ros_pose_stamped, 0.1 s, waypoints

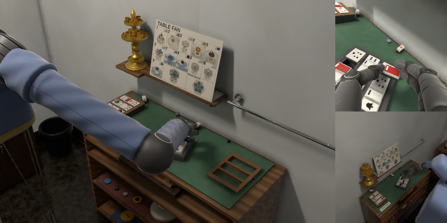R 772 -421 111, 67 36 -65, 61 -76 21, 32, tips 0 -28 176, 15 20 175, -15 33 179. Base. Camera -388 -1335 1238, 62 55 -56, 66 -75 -1
pose: {position: {x: 0.7718, y: -0.4212, z: 0.1112}, orientation: {x: -0.841, y: -0.342, z: -0.416, w: 0.046}}
gripper: {position: 0.0319}
thumb: {thumb_x: 0.0000, thumb_y: -0.0283, thumb_z: 0.1758}
index: {index_x: 0.0152, index_y: 0.0195, index_z: 0.1754}
middle: {middle_x: -0.0152, middle_y: 0.0327, middle_z: 0.1785}
base: {forward: 0.0000, left: 0.0000, turn_left: 0.000}

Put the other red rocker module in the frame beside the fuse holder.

pose: {position: {x: 0.7743, y: -0.4110, z: 0.1066}, orientation: {x: -0.844, y: -0.329, z: -0.420, w: 0.055}}
gripper: {position: 0.0171}
thumb: {thumb_x: 0.0000, thumb_y: -0.0179, thumb_z: 0.1729}
index: {index_x: 0.0152, index_y: 0.0203, index_z: 0.1752}
middle: {middle_x: -0.0152, middle_y: 0.0157, middle_z: 0.1744}
base: {forward: 0.0001, left: 0.0000, turn_left: 0.000}
